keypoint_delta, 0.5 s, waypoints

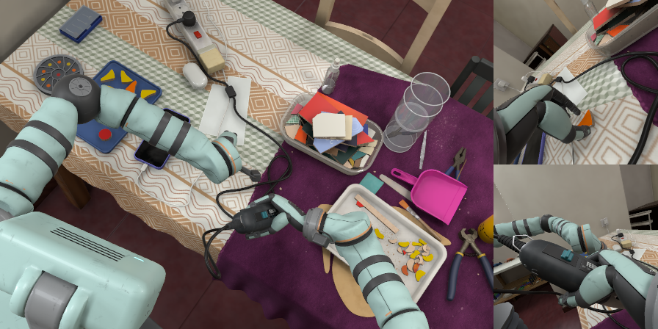R 65 990 358, -88 37 -30, -35 -8 93, 13, tips 12 14 106, 21 47 104, 5 33 91. L 30 1130 566, 0 100 0, -10 0 -99, 13, tips 13 -21 104, 13 -57 105, 5 -36 62. Base. Camera 1155, 6 90 44, 100 -7 0

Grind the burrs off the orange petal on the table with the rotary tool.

R499499501497500511506502486t503515499i496486494m501497496 L500512500500500496500500504t500501500i500499500m500500499 B500500500
